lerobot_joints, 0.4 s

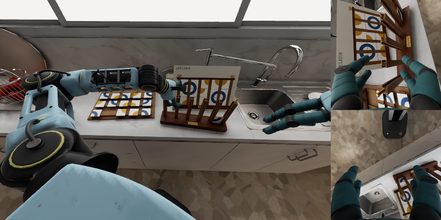R joints -37 135 68 110 -50 95 150, 379 -158 1307, 0 0 -100, 0 100 0, 112, tips 19 -66 131, 19 66 131, -19 66 131, -19 -66 131. L joints 82 75 -81 131 60 -60 76, 505 208 1162, 65 -21 -73, -76 -27 -59, 67, tips 18 41 131, 19 -42 132, -19 -42 131, -19 42 131. Torso joints 833. Base. Head 32 49. Camera 120 42 1530, 56 34 -75, 52 -85 0
{"right_j1.pos": -37.2, "right_j2.pos": 135.4, "right_j3.pos": 68.3, "right_j4.pos": 110.3, "right_j5.pos": -50.4, "right_j6.pos": 94.6, "right_j7.pos": 150.0, "right_grip.pos": 100, "right_thumb_x.pos": 18.6, "right_thumb_y.pos": -65.9, "right_thumb_z.pos": 131.2, "right_index_x.pos": 18.6, "right_index_y.pos": 65.7, "right_index_z.pos": 131.2, "right_middle_x.pos": -18.6, "right_middle_y.pos": 65.7, "right_middle_z.pos": 131.2, "right_ring_x.pos": -18.6, "right_ring_y.pos": -65.7, "right_ring_z.pos": 131.2, "left_j1.pos": 82.2, "left_j2.pos": 74.6, "left_j3.pos": -81.2, "left_j4.pos": 131.4, "left_j5.pos": 59.9, "left_j6.pos": -59.8, "left_j7.pos": 75.9, "left_grip.pos": 60, "left_thumb_x.pos": 18.3, "left_thumb_y.pos": 41.4, "left_thumb_z.pos": 131.1, "left_index_x.pos": 18.6, "left_index_y.pos": -41.6, "left_index_z.pos": 131.6, "left_middle_x.pos": -18.6, "left_middle_y.pos": -41.6, "left_middle_z.pos": 131.2, "left_ring_x.pos": -18.6, "left_ring_y.pos": 41.8, "left_ring_z.pos": 131.2, "t1.pos": 832.9, "forward.pos": 0.0, "left.pos": 0.0, "turn_left.pos": 0.0, "pan.pos": 31.5, "tilt.pos": 48.7}

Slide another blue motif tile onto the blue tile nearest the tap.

{"right_j1.pos": -37.2, "right_j2.pos": 135.5, "right_j3.pos": 68.3, "right_j4.pos": 110.1, "right_j5.pos": -50.4, "right_j6.pos": 94.6, "right_j7.pos": 150.0, "right_grip.pos": 100, "right_thumb_x.pos": 18.6, "right_thumb_y.pos": -65.8, "right_thumb_z.pos": 131.2, "right_index_x.pos": 18.6, "right_index_y.pos": 65.7, "right_index_z.pos": 131.2, "right_middle_x.pos": -18.6, "right_middle_y.pos": 65.7, "right_middle_z.pos": 131.2, "right_ring_x.pos": -18.6, "right_ring_y.pos": -65.7, "right_ring_z.pos": 131.2, "left_j1.pos": 74.8, "left_j2.pos": 89.9, "left_j3.pos": -82.2, "left_j4.pos": 110.7, "left_j5.pos": 101.5, "left_j6.pos": -49.6, "left_j7.pos": 41.3, "left_grip.pos": 60, "left_thumb_x.pos": 18.3, "left_thumb_y.pos": 41.5, "left_thumb_z.pos": 131.1, "left_index_x.pos": 18.6, "left_index_y.pos": -42.4, "left_index_z.pos": 131.3, "left_middle_x.pos": -18.6, "left_middle_y.pos": -41.9, "left_middle_z.pos": 131.1, "left_ring_x.pos": -18.6, "left_ring_y.pos": 42.0, "left_ring_z.pos": 131.2, "t1.pos": 832.9, "forward.pos": 0.1, "left.pos": 0.1, "turn_left.pos": 0.0, "pan.pos": 31.5, "tilt.pos": 48.7}
